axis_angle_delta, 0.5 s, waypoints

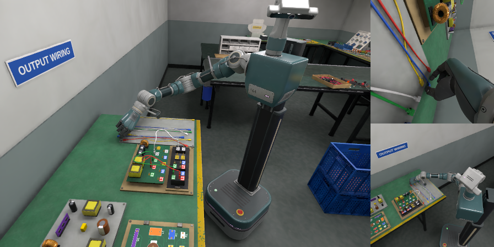R 663 -359 822, 48 -42 -77, 66 75 0, 9, tips 15 30 124, 15 63 125, 6 44 74, -10 40 66, -22 39 59. Base. Camera 942 457 1425, -55 -64 -54, -78 62 5

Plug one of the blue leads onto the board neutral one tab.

position: 0.6 -0.5 -0.6; rotation: 0.55 -0.52 -0.65 3.4; gripper: 0.9; thumb: 0.0 0.0 0.1; index: 0.0 0.1 0.0; middle: 0.0 0.0 0.0; ring: 0.0 0.0 0.0; little: 0.0 0.0 0.1
base: 0.0 0.0 0.0
